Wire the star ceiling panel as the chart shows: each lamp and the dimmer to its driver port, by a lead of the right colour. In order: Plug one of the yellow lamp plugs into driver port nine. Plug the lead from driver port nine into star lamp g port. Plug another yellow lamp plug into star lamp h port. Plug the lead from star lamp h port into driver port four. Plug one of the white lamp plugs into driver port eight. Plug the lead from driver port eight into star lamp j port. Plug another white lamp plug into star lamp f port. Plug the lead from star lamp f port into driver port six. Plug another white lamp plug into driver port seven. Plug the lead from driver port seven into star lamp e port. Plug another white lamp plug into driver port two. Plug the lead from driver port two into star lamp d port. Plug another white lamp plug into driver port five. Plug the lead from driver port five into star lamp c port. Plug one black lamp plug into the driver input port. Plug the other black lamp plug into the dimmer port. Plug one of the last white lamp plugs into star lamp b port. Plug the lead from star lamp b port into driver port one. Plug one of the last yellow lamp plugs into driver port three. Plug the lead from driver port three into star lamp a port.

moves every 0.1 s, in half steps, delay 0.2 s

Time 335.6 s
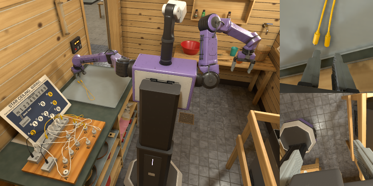C537 R670662529500600500597500476094e594577510 L365732615476593529423500436018e454658572

L495536503529490527500e544526506
L494530501529490527500e538530502
L494528501527492526500
L496530501522494521500
L498534500517494516500
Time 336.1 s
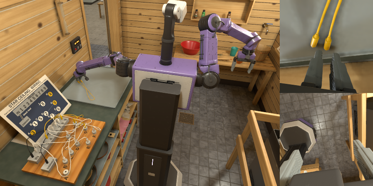C537 R670662529500600500597500476094e594577510 L364739616459580544427500431018e462664572

L498532500
L500528500505498505500
hold
L500508500
hold
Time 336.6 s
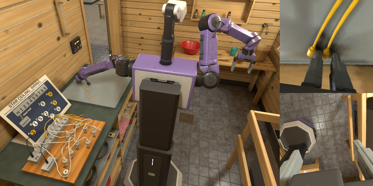C537 R670662529500600500597500476094e594577510 L363744616452573548429500429018e464668571

L500502500500500500482
hold
L500502500
hold
hold
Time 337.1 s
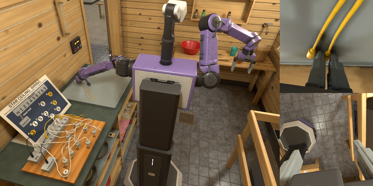C537 R671662529500600500597500476094e594577510 L364745616452573548429500430011e464669571

hold
L500480500
L501456496498502500500
L502420474490508500500e522462519
L503394441480516500500e526454522
L504384407469524499500e524452520
L505388382464532498500e513456515
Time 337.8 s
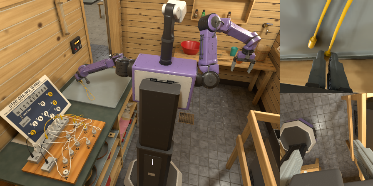C537 R670662529500600500597500476094e594577510 L364737614453574547427498431011e465666572

L505404364458538497500
L506420352454544494500
L507438340452546494500
L508454332452550494500
L509472328454552496500
